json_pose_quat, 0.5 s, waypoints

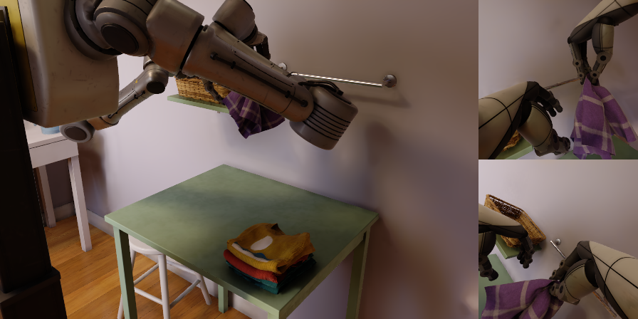R 566 -136 474, 36 1 -93, 87 36 34, 0, tips 16 38 135, 26 53 135, 4 53 136, -11 51 131. L 558 -44 405, 36 -49 -79, -87 12 -47, 50, tips 13 -18 135, 25 -84 136, 6 -84 135, -11 -84 132. Base. Camera -352 -831 662, 72 59 -36, 64 -77 0
{"right": {"position": [0.566, -0.136, 0.474], "rotation": [0.149, 0.554, 0.812, 0.106], "gripper": 0.000, "thumb": [0.016, 0.038, 0.135], "index": [0.026, 0.053, 0.135], "middle": [0.004, 0.053, 0.136], "ring": [-0.011, 0.051, 0.131]}, "left": {"position": [0.558, -0.044, 0.405], "rotation": [0.009, 0.578, -0.750, 0.322], "gripper": 0.050, "thumb": [0.013, -0.018, 0.135], "index": [0.025, -0.084, 0.136], "middle": [0.006, -0.084, 0.135], "ring": [-0.011, -0.084, 0.132]}, "base": [0.000, 0.000, 0.000]}

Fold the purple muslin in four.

{"right": {"position": [0.565, -0.136, 0.474], "thumb": [0.020, 0.070, 0.121], "index": [0.020, 0.035, 0.127], "middle": [0.006, 0.042, 0.131]}, "left": {"thumb": [0.013, -0.018, 0.134], "middle": [0.007, -0.084, 0.136]}}
